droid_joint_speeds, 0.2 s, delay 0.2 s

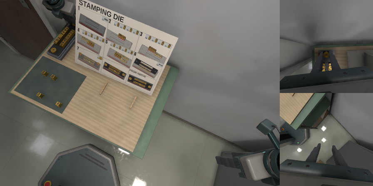R joints 98 75 -90 110 95 -96 -2, 511 -475 206, 0 1 -100, 61 -79 0, 50. L joints 91 40 -109 70 85 -60 42, 798 377 58, 29 5 -96, 16 -99 0, 25. Torso joints 737. Base. Camera 381 -155 717, 35 7 -94, 46 -88 10

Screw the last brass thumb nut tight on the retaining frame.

[0.00, 0.00, 0.00, 0.01, 0.00, 0.00, 0.00, 0.61, -0.16, 0.00, 0.30, -0.37, 0.47, -0.17, -1.88, 1.00, -0.001, 0.000, 0.000, 0.00]
